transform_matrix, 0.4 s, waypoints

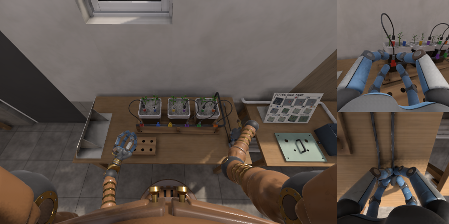R 535 -548 6, 4 0 -100, -71 -71 -3, 17, tips 0 -11 179, 14 2 179, 1 25 178, -22 -1 177. L 504 266 190, 93 -35 8, -29 -60 74, 36, tips 0 28 179, 28 0 179, 0 -28 179, -28 0 179. Base. Head 0 57. Camera 103 -1 1116, 54 0 -84, 0 -100 0
right matrix: 0.705 -0.708 0.045 0.535 -0.709 -0.706 0.003 -0.548 0.030 -0.033 -0.999 0.006; gripper: 0.017; thumb: 0.000 -0.011 0.179; index: 0.014 0.002 0.179; middle: 0.001 0.025 0.178; ring: -0.022 -0.001 0.177
left matrix: 0.206 -0.291 0.934 0.504 0.717 -0.604 -0.346 0.266 0.665 0.742 0.084 0.190; gripper: 0.036; thumb: 0.000 0.028 0.179; index: 0.028 0.000 0.179; middle: 0.000 -0.028 0.179; ring: -0.028 0.000 0.179
base: 0.000 0.000 0.000
head: 0.000 0.999

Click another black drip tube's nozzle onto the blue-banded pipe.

right matrix: 0.702 -0.706 0.093 0.524 -0.709 -0.705 0.004 -0.548 0.063 -0.068 -0.996 0.047; gripper: 0.002; thumb: 0.000 -0.003 0.175; index: 0.003 0.000 0.173; middle: 0.000 0.018 0.175; ring: -0.018 0.000 0.175
left matrix: 0.297 -0.280 0.913 0.499 0.639 -0.652 -0.408 0.254 0.709 0.705 -0.015 0.183; thumb: 0.000 0.028 0.178; index: 0.027 0.000 0.179
